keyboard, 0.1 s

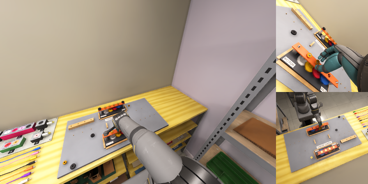R -132 515 362, 0 100 0, -44 0 90, 19, tips 13 23 105, 20 55 105, 6 56 105. Base. Camera 624, 0 55 83, 100 0 0

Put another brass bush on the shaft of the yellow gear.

> d1 s2 index 0 1 0
